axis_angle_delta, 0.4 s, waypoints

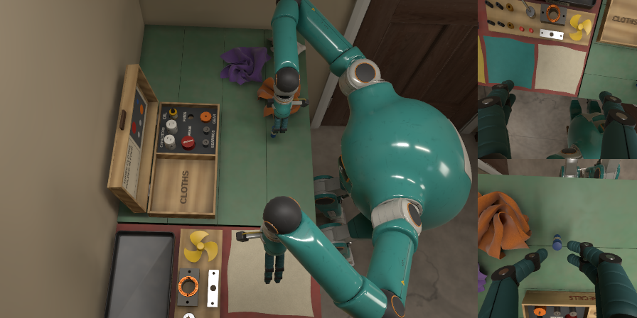R 345 -183 856, 0 0 -100, 0 100 0, 30, tips 0 -24 146, 12 23 147, -12 23 147. L 445 297 1095, 0 0 -100, 0 -100 0, 126, tips 0 75 145, 12 -74 147, -12 -74 147. Base. Camera 577 559 2126, -7 -43 -90, -100 7 4

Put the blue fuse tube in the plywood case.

right position: 0.2 -0.3 -5.0; gripper: 2.8; thumb: 0.0 0.1 0.0; index: 0.0 0.0 0.0; middle: 0.0 -0.1 0.0
base: 0.0 0.0 0.0
